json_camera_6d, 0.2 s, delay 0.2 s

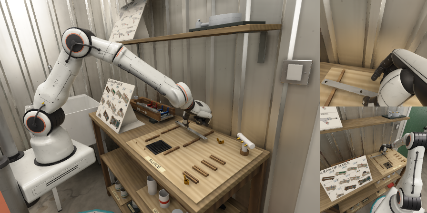R 175 89 951, -5 71 70, 91 -26 32, 31, tips 21 28 177, 22 99 178, 9 62 105, -14 57 94, -30 55 85. Base. Camera 483, -7 -94 -33
{"arm": {"position": [0.175, 0.089, 0.951], "rotation": [-0.409, -0.654, 0.637, 0.912, -0.257, 0.321], "gripper": 0.031, "thumb": [0.021, 0.028, 0.177], "index": [0.022, 0.099, 0.178], "middle": [0.009, 0.062, 0.105], "ring": [-0.014, 0.057, 0.094], "little": [-0.030, 0.055, 0.085]}, "base": [0.000, 0.000, 0.000]}

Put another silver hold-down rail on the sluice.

{"arm": {"position": [0.169, 0.103, 0.951], "rotation": [-0.394, -0.687, 0.611, 0.916, -0.242, 0.319], "gripper": 0.010, "thumb": [0.022, 0.041, 0.175], "index": [0.023, 0.088, 0.176], "middle": [0.009, 0.062, 0.104], "ring": [-0.014, 0.057, 0.092], "little": [-0.030, 0.055, 0.083]}, "base": [0.000, 0.000, 0.000]}
